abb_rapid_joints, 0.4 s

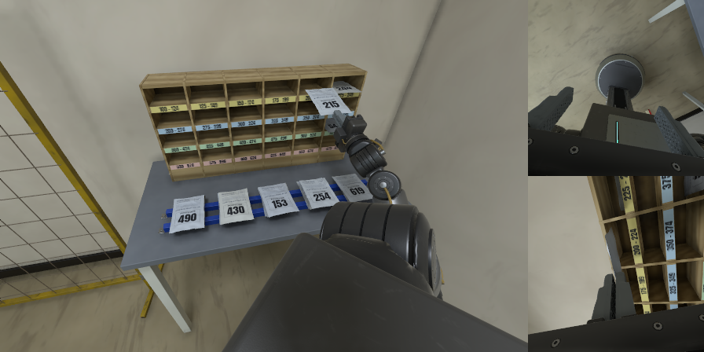R joints -26 28 74 119 -17 -20 136, 275 -783 1104, 70 -67 23, 17 -16 -97, 3. L joints 162 20 -100 114 -72 68 -170, 299 119 1289, 0 0 -100, 0 -100 0, 110. Torso joints 694. Base. Head -57 39. Camera 97 -72 1401, 43 -65 -63, -83 -55 0
T_ROB_R: MoveAbsJ [-25.9,28.4,74.3,118.9,-17.4,-20.0,136.2], vmax, fine, tool0;
T_ROB_R: g_MoveTo 2.9;
T_ROB_L: MoveAbsJ [161.9,20.3,-99.7,114.1,-72.0,67.7,-170.4], vmax, fine, tool0;
T_ROB_L: g_MoveTo 110.0;
Set_torso [693.9];
Set_base [0.0,0.0,0.0];
Set_head [-56.5,38.9];

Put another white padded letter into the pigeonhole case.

T_ROB_R: MoveAbsJ [-25.9,31.7,74.0,117.3,-18.7,-22.6,138.2], vmax, fine, tool0;
T_ROB_R: g_MoveTo 0.5;
T_ROB_L: MoveAbsJ [161.8,20.2,-99.7,114.1,-72.0,67.6,-170.4], vmax, fine, tool0;
